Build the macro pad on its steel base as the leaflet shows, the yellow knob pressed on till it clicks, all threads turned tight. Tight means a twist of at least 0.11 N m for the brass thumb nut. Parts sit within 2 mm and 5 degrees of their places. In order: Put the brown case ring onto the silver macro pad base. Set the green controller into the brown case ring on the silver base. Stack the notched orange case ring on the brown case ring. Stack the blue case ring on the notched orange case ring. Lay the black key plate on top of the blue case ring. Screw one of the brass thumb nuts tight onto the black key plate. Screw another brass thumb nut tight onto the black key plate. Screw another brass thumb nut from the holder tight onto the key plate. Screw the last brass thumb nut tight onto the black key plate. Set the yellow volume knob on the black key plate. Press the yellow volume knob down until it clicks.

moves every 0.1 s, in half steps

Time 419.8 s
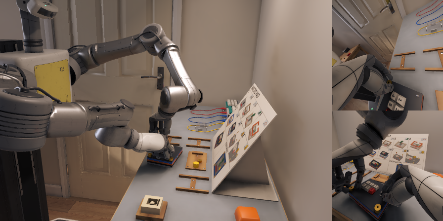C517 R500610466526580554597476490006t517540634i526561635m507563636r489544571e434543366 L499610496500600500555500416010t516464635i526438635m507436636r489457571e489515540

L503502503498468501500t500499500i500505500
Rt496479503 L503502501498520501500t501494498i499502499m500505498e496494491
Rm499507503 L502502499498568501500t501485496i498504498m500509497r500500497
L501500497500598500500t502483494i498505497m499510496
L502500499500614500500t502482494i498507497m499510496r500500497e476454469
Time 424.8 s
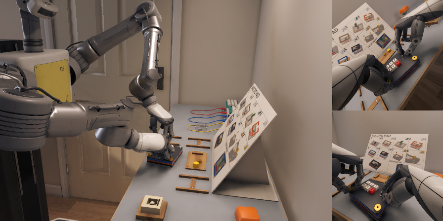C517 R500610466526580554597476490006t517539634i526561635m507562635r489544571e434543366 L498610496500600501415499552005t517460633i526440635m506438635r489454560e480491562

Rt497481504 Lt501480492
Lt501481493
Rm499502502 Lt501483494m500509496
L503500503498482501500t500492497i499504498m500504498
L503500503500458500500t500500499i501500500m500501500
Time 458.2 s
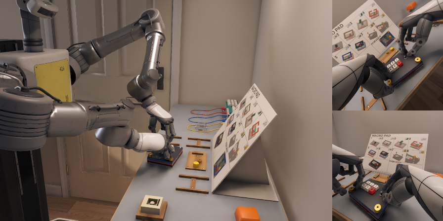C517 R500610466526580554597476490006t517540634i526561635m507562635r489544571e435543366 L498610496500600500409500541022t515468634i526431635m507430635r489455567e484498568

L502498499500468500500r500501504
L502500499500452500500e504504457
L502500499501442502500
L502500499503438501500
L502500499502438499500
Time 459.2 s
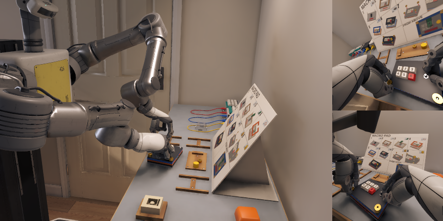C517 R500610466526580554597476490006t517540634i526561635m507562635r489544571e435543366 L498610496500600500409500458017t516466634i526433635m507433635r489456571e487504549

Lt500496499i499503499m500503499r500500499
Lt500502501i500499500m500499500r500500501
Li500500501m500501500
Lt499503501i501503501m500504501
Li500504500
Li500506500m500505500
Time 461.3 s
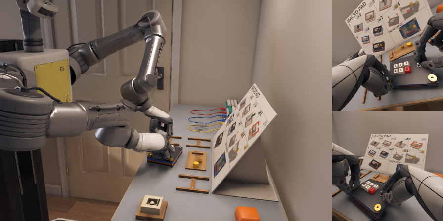C517 R500610466526580554597476490006t517540634i526561635m507562635r489544571e435543366 L498610496500600501400500492004t517461633i526440635m505442634r489455561e486501555

L501500502498536501500t501474489i496516493r500499499
L501500502501536502500t501475489m500511494
L501500502501536502500t501475489
L501500502500536500500t501475489e495492526
L501500502500524500500t500475489i497518492
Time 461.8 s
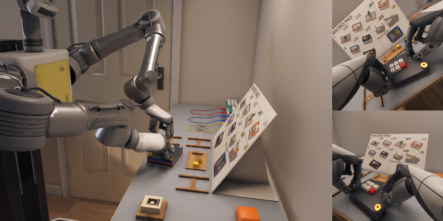C517 R500610466525580554597476490006t517540634i526561635m507563635r489544571e435543366 L498610496500600501403500524004t517461633i525439636m505443634r489454560e485499563

L500500500500510500500t500475490
L502502499t500476490m501508496
Rm500506504 L502502499t500475489i495519491m501502499
L500500500t500475489m501501500
Lt499475489i495520491m501500500
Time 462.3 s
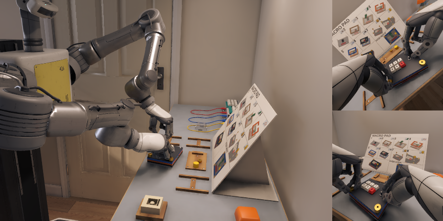C517 R500610466526580554597476490006t517540634i526561635m507562635r489544571e435543366 L498610497500600501404500528001t517460633i526437636m506448632r489454560e485499564

Lt499476490i496522491
Lt499477490m500501500
Lt499479491i495521491m500501500
Lt499491497i496509497
Lt500501500i499499500m500500499
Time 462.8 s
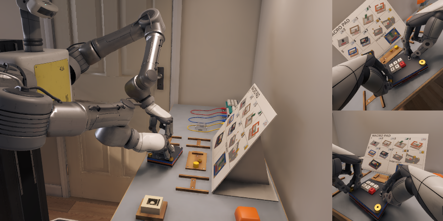C517 R500610466526580554597476490006t517540634i526561635m507562635r489544571e435543366 L498610497500600501404500528001t517459633i526437636m506447632r489454560e485499564

Rm500506503 Li500499500m500499500
L501502497i499499500m500498500
Lt500500499i499499500
Lt500501500i500498500m500496501
Lt499505500i500494499m501490502r500501502
Rm500505504 Lt499507501i499494499m501483504r500502505
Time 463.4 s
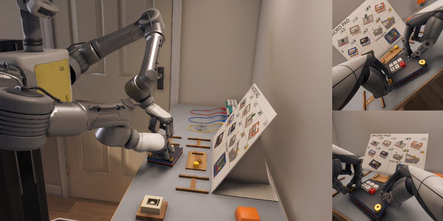C517 R500610466525580554597476490006t517540634i526561635m507563635r489544571e435543366 L498610497500600501404500528010t516464633i526431636m506444630r489454561e485499564

Li499497499m502481505r500501506
Lt500502501i500501500m502481505r500501506
L501502497500488500500i500502500m500494502r500501506
L503498497500472500500m499503500
L503498497500454500500
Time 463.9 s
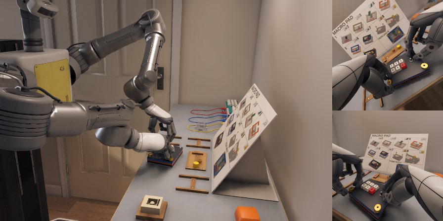C517 R500610466526580554597476490006t517540634i526561635m507562635r489544571e435543366 L498610496500600501401500516022t516468634i526431635m507429636r489456571e485499562

Rm499505503 L502500499500444500500m500504499r500500501
L502502499500438500500m500502500
L502502499500438500500e504514451
L502502499501440502500
L503500501500440500500t500501500i500501500m500501500
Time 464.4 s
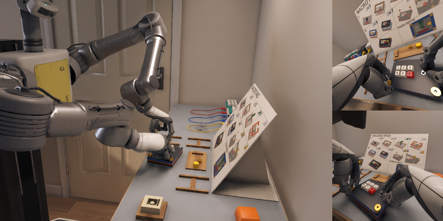C517 R500610466526580554597476490006t517540634i526561635m507562635r489544571e435543366 L499610496499600500407499463021t516468634i526431635m507431635r489456571e486503551

L503502501500450500500t500498500i500502500m500502500
L503504501500462500500t500496499i500503499m500503499
L502504499501476502500t500501500i500501500m500501500
Rm500505503 Lt500499500
Rt497482504 L501502502t500495499i500503499m500503499r500500499
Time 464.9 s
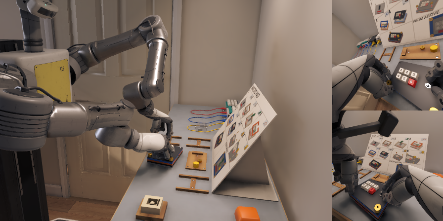C517 R500610466526580554597476490006t517540634i526561635m507562635r489544571e435543366 L499610495499600500419499441017t516466634i526433635m507434635r489456571e487506546

Lt500502501i500501500m500501500r500500499
Lt500500501i500503500m500503500r500500501
Lt500498501i500503501m500504501r500500501
Lt501495500i500504500m500505500
Rt496480502 Lt501494500i500505500m500499500
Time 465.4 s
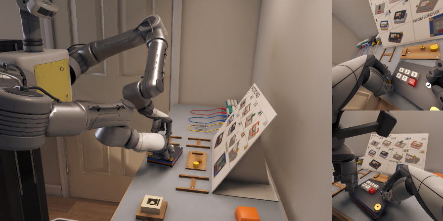C517 R499610466525580554597476490005t517542635i526561635m507563636r489544571e434542366 L499610496499600500419499442010t516464635i526438636m507437636r489456571e487506546

Rt496479502 Lt501493500i500506500
Rm499503502 Lt500496499i500501500m500504499
Lt502485494i498506497m500510496r500500498
Lt503474489i497511495m499515494r500500497
Lt503470486i497514493m499516492r500500497
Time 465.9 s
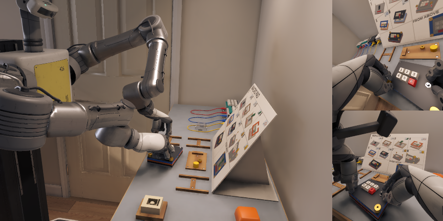C517 R500610466525580554597476490006t517540634i526561635m507562635r489544571e435543366 L499610496499600500419499442006t517461634i526441635m507438636r489456569e487506546

Lt503471487i497513494r500500497
L503500501500510500500t503471487i497512495m499516492r500500497
L503500501500524500500t503471487r500500497
L501500502500534500500t503470487r500500497
L501500502500536500500t503471487r500499497e496484517
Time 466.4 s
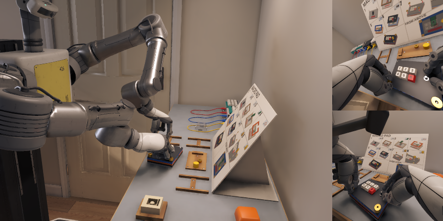C517 R500610466525580554597476490006t517540634i526561635m507562635r489544571e435543366 L498610496499600500410499456005t517461634i526441635m508438635r489456564e487505548

L501500502500538500500t503471487r500499497
Rt496480503 L500500500500538500500t503471487r500499497
L501500502498538501500t503471487r500499498
L501500502498538501500t503471487
L501500502500538500500t503471488r500498499
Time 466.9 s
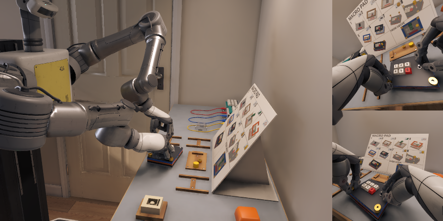C517 R500610466525580554597476490006t517540634i526561635m507562635r489544571e435543366 L498610496499600500401499488006t517461634i526441635m508437636r489455561e486502554

Rm500504503 L501502502500538500500t503471488
L501502502500536500500t503471487i498511495m497518491
L502500504498536501500t503471487
Rm500504502 L502500504498538501500t503471487e495492530
L502500504500538500500t502473488i497507497m502515492
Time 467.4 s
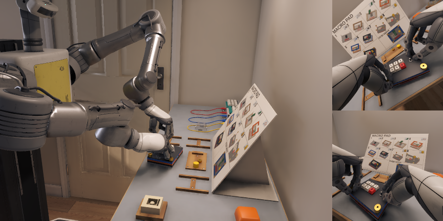C517 R500610466525580554597476490006t517540634i526561635m507562635r489544571e435543366 L498610496499600501402499521000t517458633i526444634m502440635r489453560e485500561

L503500503500536500500t503473488i497509496m503513493
L505500502500536500500t503474488
L504500505500526500500t503474488
Rt496479503 Lt503474488
L505500502498502501500t503474488
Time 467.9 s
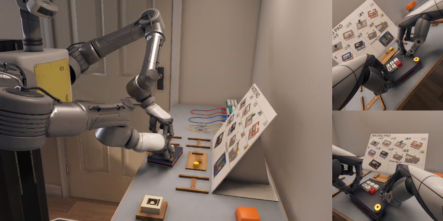C517 R500610466525580554597476490006t517540634i526561635m507563635r489544571e435543366 L497610496500600501409499541000t517457633i526446633m503438635r489453560e485499567

Rm500503503 Lt503475488m502516492
Lt503475489i499502499
L503502501500500500500t502476489
Lt502476489
Lt502477489m502518491
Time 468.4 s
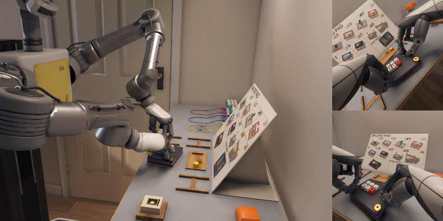C517 R500610466525580554597476490006t517540634i526561635m507562636r489544571e435543366 L497610496500600501409500541000t518455632i525448632m504436636r489453560e484499567

Lt502478490
Lt502478490
Lt501489496i499500500m499511496
Rm499503502 Lt500501500i500499500m498502500
Lt500502500i501497501m499501500
